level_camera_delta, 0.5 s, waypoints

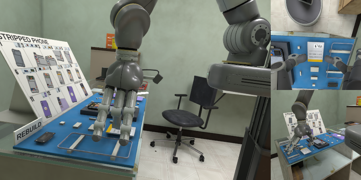R -22 196 462, 0 100 0, -11 0 -99, 52, tips 0 -39 161, 30 125 157, 0 37 163, -30 125 157. Base. Camera 240, 2 21 98, 100 -10 0

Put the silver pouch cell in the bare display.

R498521501499499500501t500500500i500499501m500500500r500500500 B500500500
